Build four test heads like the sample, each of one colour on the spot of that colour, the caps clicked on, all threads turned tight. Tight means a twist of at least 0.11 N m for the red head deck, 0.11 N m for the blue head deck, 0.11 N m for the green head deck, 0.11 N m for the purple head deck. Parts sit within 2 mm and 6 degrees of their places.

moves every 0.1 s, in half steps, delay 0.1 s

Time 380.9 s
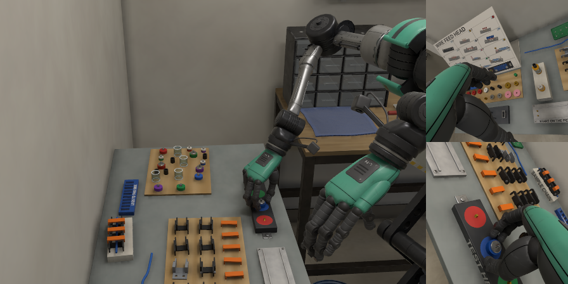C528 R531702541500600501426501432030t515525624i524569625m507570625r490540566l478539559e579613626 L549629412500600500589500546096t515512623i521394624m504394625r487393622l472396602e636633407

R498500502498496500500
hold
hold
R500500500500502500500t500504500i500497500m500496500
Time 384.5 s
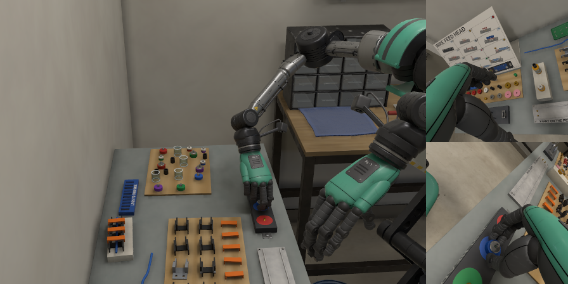C528 R530702542501600501518501402017t514531624i523563625m506562625r489542556l478542551e571620619 L550629412500600500589500546096t515512623i521394624m504394625r487393622l472396602e636634407

R500500500496574502500
R500498500496544502500
hold
hold
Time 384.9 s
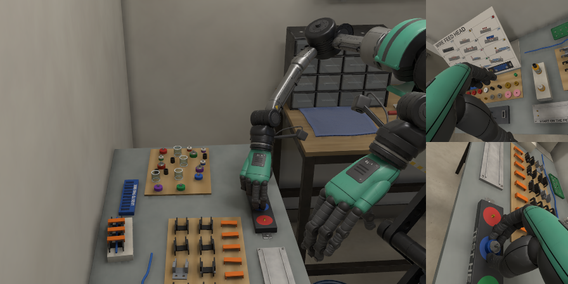C528 R530702542500600500474500403017t514531624i523563625m506563625r489542556l478542551e578615625 L549629412500600500589500546096t515512623i521394624m504394625r487393622l472396602e636634407

hold
R500498500500500500500
hold
Rt502509498i500496499m500496499
R500498498500498500500t500501500i500499500m500499500
R500498498500496500500t500499500i500501500m500501500
R500496500500492500500t500499500i499502500m500502500
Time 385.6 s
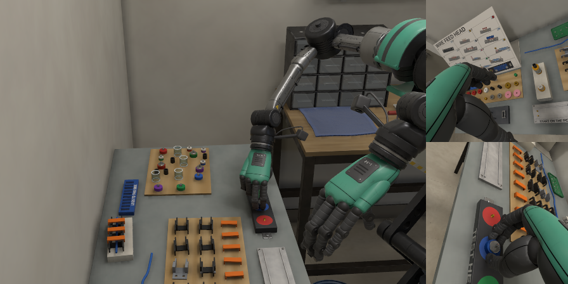C528 R530702542500600500475500403019t514529625i524564625m506563626r489542556l478542551e579615625 L549629412500600500589500546096t515512623i521394624m504394625r487393622l472396602e636633407

R500496500500484500500t500499500i500502500m500502500
R500498500500470500500t500498500i500503500m500503500
R500500500500446500500t500497500m500503500
R498500500500416500500
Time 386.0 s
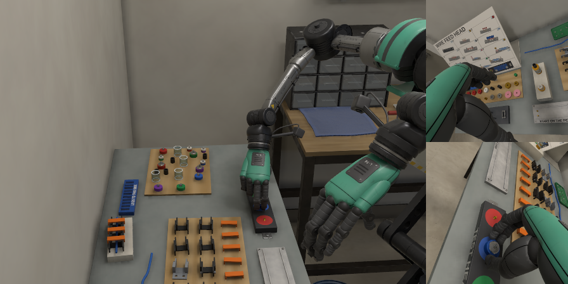C528 R530702542500600500490500401025t514527625i524567625m506566626r489543556l478542551e577616624 L550629412500600500589500546096t515512623i521394624m504394625r487393622l472396602e636633407

R498500498500392500500m500502500r500500503l501498502
R500500498500382500500t501499500r500499504l500499503e439532433
R500500498500380500500i500501500r500498507l500499504
R500498498502380500500l500499502
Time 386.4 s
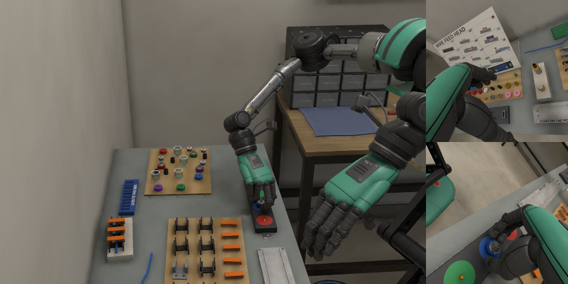C528 R530702541500600499558500419028t514525625i524568625m506569626r490542559l478541554e569622615 L549629413500600500589500546096t515512623i521394624m504394625r487393622l472396602e636633407

R502500500502380500500r500500503l501498504
R500500500502380502500r500500502
R500500500502380502500r500500502l501499503
R500500500504380502500
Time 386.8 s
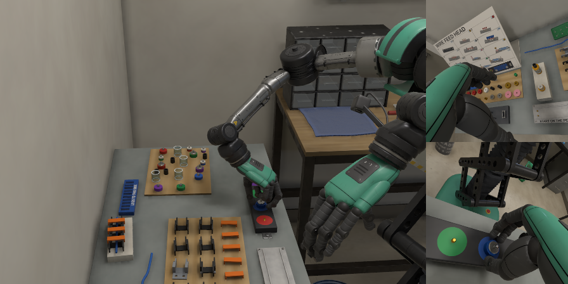C528 R530702541500600498599500488029t515525625i524569625m506569626r490541564l478539558e558626600 L549629412500600500589500546096t515512623i521394624m504394625r487393622l472396602e636633407

R500500500504380502500r500500501e475494445
R500500500504380502500
R500500502502380502500r500500501l500500501
R500500502502382502500
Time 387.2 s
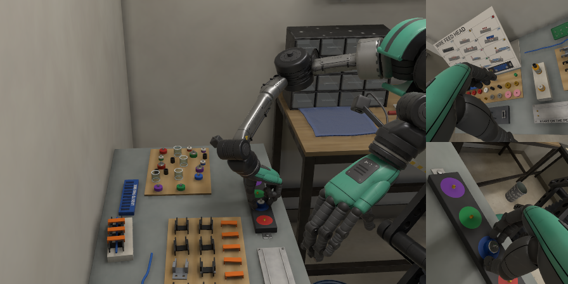C528 R531702541501600499576500564029t515525625i524569625m506569626r490540566l479539559e553626589 L549629412500600500589500546096t515512623i521394624m504394625r487393622l472396602e636633407

R500500502502382504500
R500500500502380502500
R500498502500380502500
R502498502500382500500e508470536
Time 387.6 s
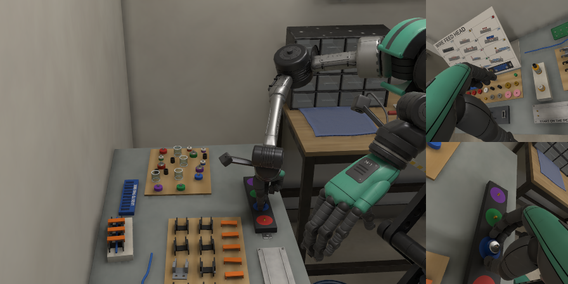C528 R531702541500600500504500600029t515525625i524569625m506569626r490540566l478539560e553624588 L549629412500600500589500546096t515512623i521394624m504394625r487393622l472396602e636633407

R502498502500382502500
R502500500502382502500
R500500502502382502500
R500500502500382500500
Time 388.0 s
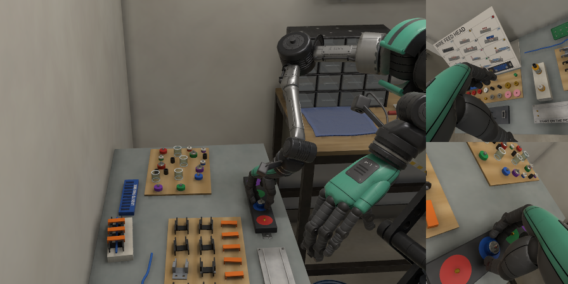C528 R531702541500600500430500571029t515525625i524569625m506569626r490540566l478539560e555618598 L549629412500600500589500546096t515512623i521394624m504394625r487393622l472396602e636633407

R500498502500382500500
R500498502500382500500
R498498502500384502500
R498500502498390502500
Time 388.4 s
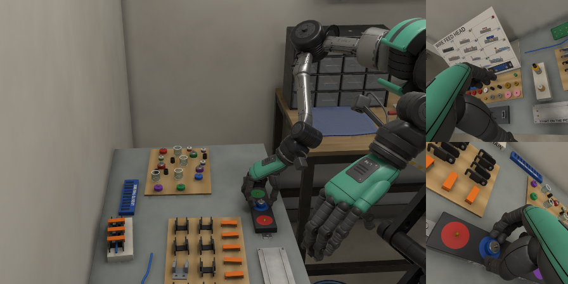C528 R531702541501600501400501497029t515525625i524569625m506569626r490540566l478539560e567615615 L549629412500600500589500546096t515512623i521394624m504394625r487393622l472396602e636633407

R498500502498398500500
R496500502498416500500
R494500502498436500500
R496500502498464500500
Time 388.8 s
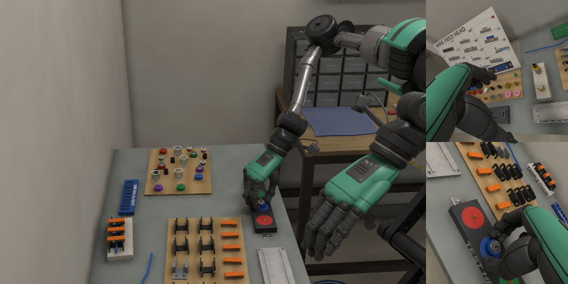C528 R531702541500600501422500437029t515525625i524569625m506569626r490540566l478539560e579613625 L550629412500600500589500546096t515512623i521394624m504394625r487393622l472396602e636633407

hold
R500500500
hold
Rt500501500i500499500m500499500
R498500500500502500500t500506500i500495500m500494500
Ri500495500
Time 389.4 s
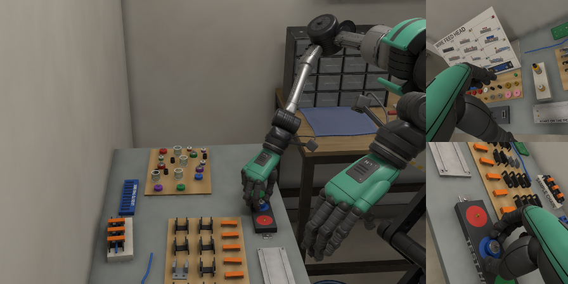C528 R531702542500600500429500429029t515525625i524569625m506569626r490540566l478539560e580613626 L549629412500600500589500546096t515512623i521394624m504394625r487393622l472396602e636633407

R500500500500504500500t500505500i500495500m500494500
R500500500500508500500t500500499i500495500m500494500
R500500500500518500500t500503499i500499499m500498499
R502500500500534500500t501510498i499496499m500497498r500500499l501501499
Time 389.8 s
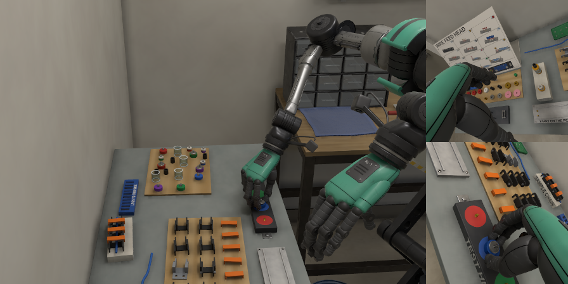C528 R530702542500600500427500431020t515528625i524564626m506562626r490540566l478539560e580613626 L549629412500600500589500546096t515512623i521394624m504394625r487393622l472396602e636633407

R502502502500560500500t502517496i499494498m500494497r500500497l501500497
R502500500500592500500i499493498m500493497l501500497
R500500498500612500500t503516495i498491497m500492496r500500497l501500497
R500500498500620500500t503516495m499491496r500500497l501501497
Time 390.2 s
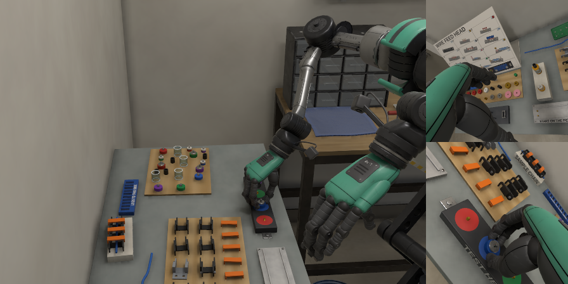C528 R531702542501600500407501464017t514531624i524564626m506563626r490540564l479539557e576614623 L550629413500600500589500546096t515512623i521394624m504394625r487393622l472396602e636633407

R500500498500620500500
R500500498500620500500t504517495r500500497l500500498
R500500498502620500500m500493497l500500498e437522405
R500500498502620498500r500501497l500500498
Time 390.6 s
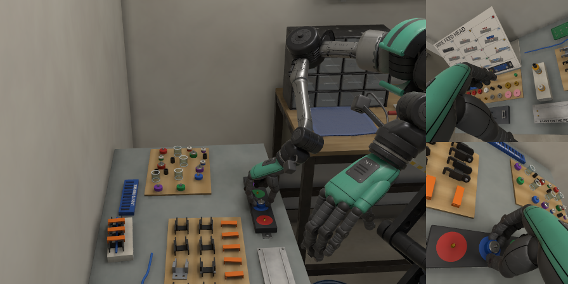C528 R531702542500600499410500544017t513530624i523563625m506561625r490540561l479540554e562619608 L549629412500600500589500546096t515512623i521394624m504394625r487393622l472396602e636633407

R500500498502620498500
R500500498500620498500t505518494r500501498l500501499
R500500498500620498500e481518447
R500500498500620498500e482500455
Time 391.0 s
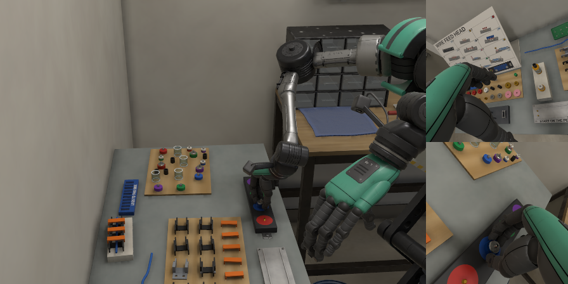C528 R531702541499600500471500596017t514530624i523563625m506562625r490541558l479540552e555624593 L550629412500600500589500546096t515512623i521394624m504394625r487393622l472396602e636633407

R498500498500620498500t504517495r500501499l500501499
R498500500500620498500e495506484
R498500500498620498500
R498500500498620498500
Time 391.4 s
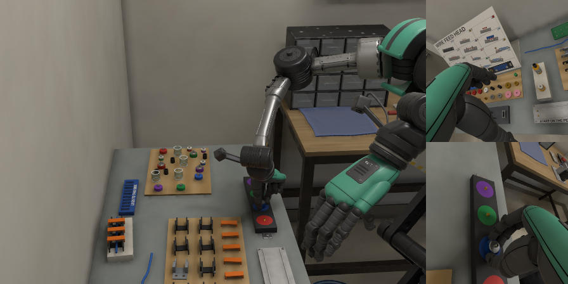C528 R531702541499600501550500587017t514531624i523563625m506562625r490542557l478541551e552625587 L549629412500600500589500546096t515512623i521394624m504394625r487393622l472396602e636633407

R498500500498622498500
R498500502498622498500
R498500502496620500500
R498500502496620500500
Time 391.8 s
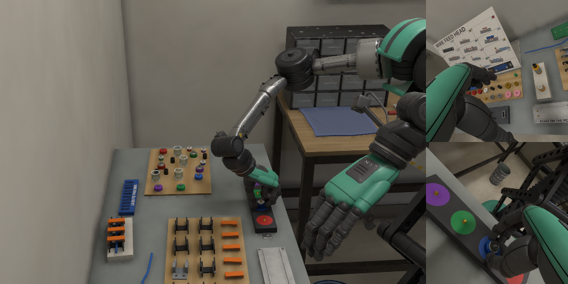C528 R530702541500600501597500522017t514531624i524563625m506562625r490542557l478542551e554627592 L549629412500600500589500546096t515512623i521394624m504394625r487393622l472396602e636633407

R498500502496620500500
R498500502498622500500
R500500502498622500500
R500500502496622500500
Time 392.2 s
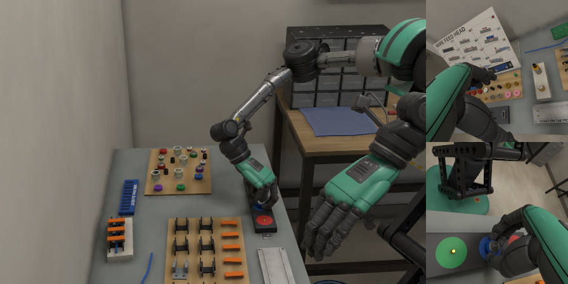C528 R530702541500600501583501444017t514531624i524563625m506562625r490542557l478542551e562625606 L549629412500600500589500546096t515512623i521394624m504394625r487393622l472396602e636633407

R500500502496620500500
R500500502498616502500
R500500502498604502500
R500500502496584502500
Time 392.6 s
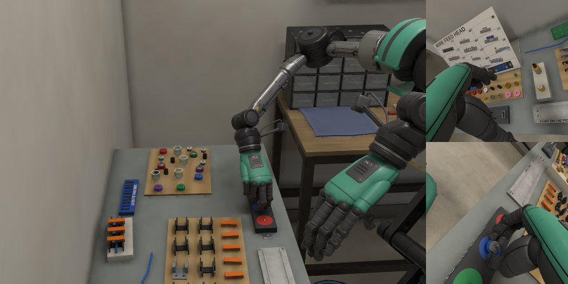C528 R530702541500600502516502401017t514531624i524563625m506562625r490542557l478542551e573619620 L549629412500600500589500546096t515512623i521394624m504394625r487393622l472396602e636633407

R500500500496556500500
R500500500498528500500
hold
hold
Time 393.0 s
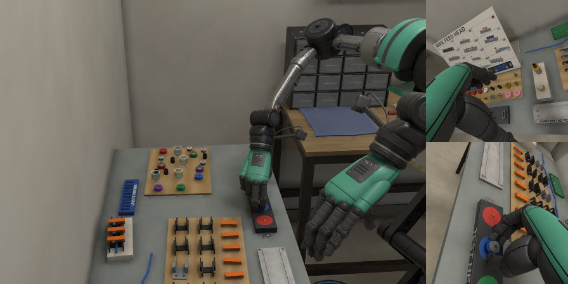C528 R530702542501600501475501403017t514531624i524563625m506562625r490542557l478542551e578616625 L549629412500600500589500546096t515512623i521394624m504394625r487393622l472396602e636633407

hold
R500500500498498502500t503509498i499495499m500496499
Rt500501500i500500501m500499500
R502498500498494500500t500499500i500501500m500501500
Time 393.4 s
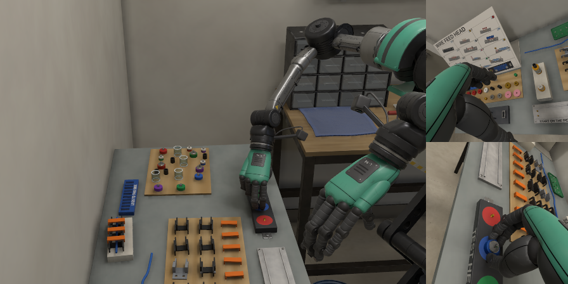C528 R530702542500600500475500403018t514530624i524564626m506562625r490542557l478542551e579615625 L549629412500600500589500546096t515512623i521394624m504394625r487393622l472396602e636633407

R502498498500490500500t500499500i500502500m500502500
R500498498500478500500t500498499i500502499m500502499
R500498500500460500500t500498500i500503500m500502500
R500498500500430500500t500496500m500503500
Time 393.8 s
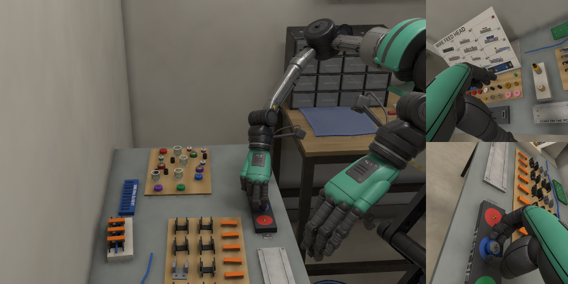C528 R530702541500600500485500401023t514528624i524566625m506565625r490542557l478542551e578616624 L549629412500600500589500546096t515512623i521394624m504394625r487393622l472396602e636633407

R500500500500406500500m500503500r500499501l500499501
R498498498498392500500t501498500m500503500r500498503l500500503e443530443
R498498498500388500500r500499506l500499503
R498498498500386500500t501500500i500501500
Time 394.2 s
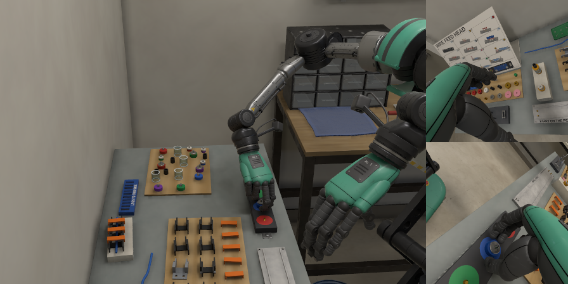C528 R530702541500600499547499412029t514524624i524568626m506568625r490541559l478541553e571621617 L549629413500600500589500546096t515512623i521394624m504394625r487393622l472396602e636633407

R500500500502386500500r500499503l501498503
R498500500502386500500r500499503l501499503
R498500500502386500500r500500502l501499503
R500500500502386500500r500500502l501499502
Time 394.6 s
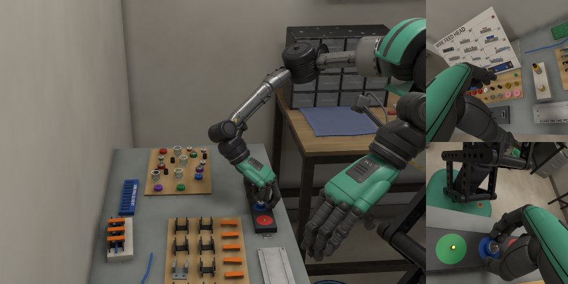C528 R530702541501600499596498471029t515524624i524569626m506569625r490540564l479539557e560626603 L549629412500600500589500546096t515512623i521394624m504394625r487393622l472396602e636633407

R500500500502388502500r500500502l500500502
R500500500504388502500
R500500500504386502500
R500500500504386502500l500500501e482478467
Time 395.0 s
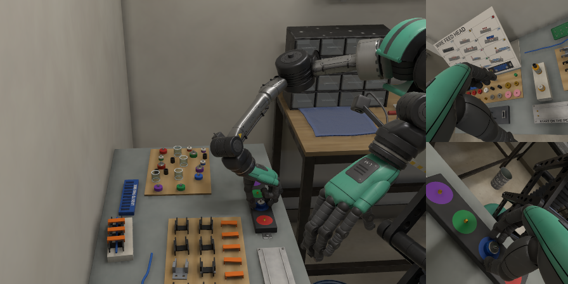C528 R531702541502600500589498546029t515524624i524569626m506569625r490540566l479539559e554628590 L549629412500600500589500546096t515512623i521394624m504394625r487393622l472396602e636633407

R500500500502386502500e485466479
R498498500502388502500
R500498500502388502500
R502500502502388502500
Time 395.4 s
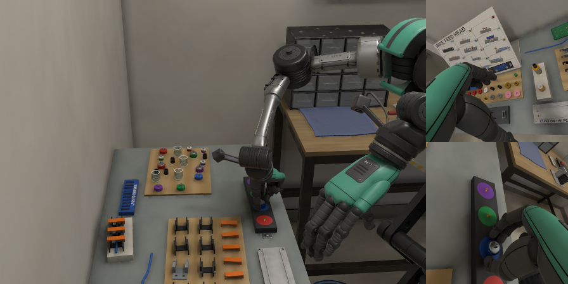C528 R530702541501600502530498595029t515524624i524569626m506569625r490540566l478539560e552623586 L549629412500600500589500546096t515512623i521394624m504394625r487393622l472396602e636633407

R500500500502388502500
R500500502502388500500
R502500500502388500500e517474549
R502498500500388502500
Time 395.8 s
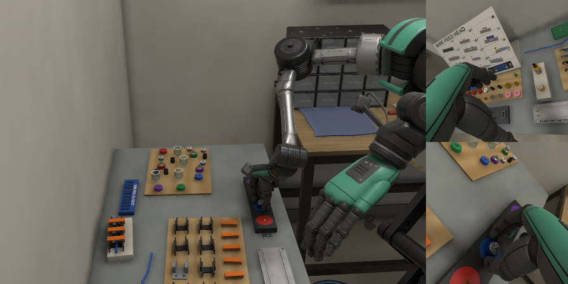C528 R530702541499600503454497589029t515524624i524569626m506569625r490540566l478539560e553619591 L549629412500600500589500546096t515512623i521394624m504394625r487393622l472396602e636633407

R502498500500392502500
R502500502500410502500
R500502502502434502500
R498502500500464502500
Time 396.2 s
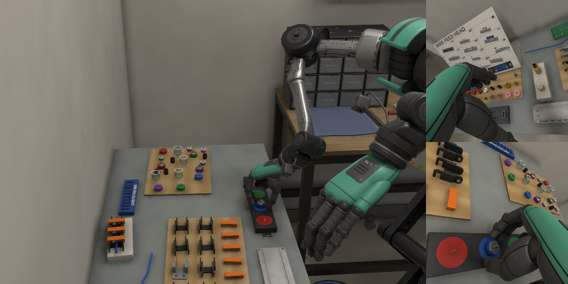C528 R531702541497600501408497540029t515524624i524569626m506569625r490540566l478539560e559615604 L550629413500600500589500546096t515512623i521394624m504394625r487393622l472396602e636633407

R498502500500486500500
hold
hold
hold
Rt500505500i500494500m500495500
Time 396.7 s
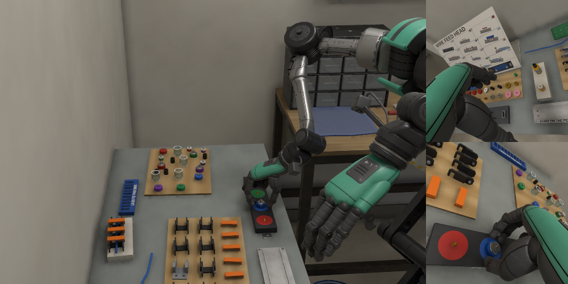C528 R531702541497600501404497529029t515525624i524569626m506569625r490540566l478539560e562614608 L550629412500600500589500546096t515512623i521394624m504394625r487393622l472396602e636633407

hold
Rt500505500i500493500m501495500
Rt500505500i500493500m501495500
Ri500498500m500499500
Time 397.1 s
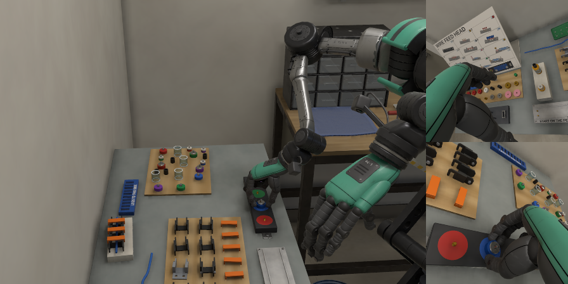C528 R531702541497600501404497529021t515528625i524563626m506564626r490540566l478539560e562614608 L550629412500600500589500546096t515512623i521394624m504394625r487393622l472396602e636633407

Rt501512496i499493497m499494497r500501499l500500499
Rt502524491i497488495m499489494r500500497l501500497
Rt504533486i497482493m499484493
R500502502500510500500r500500497l501501497
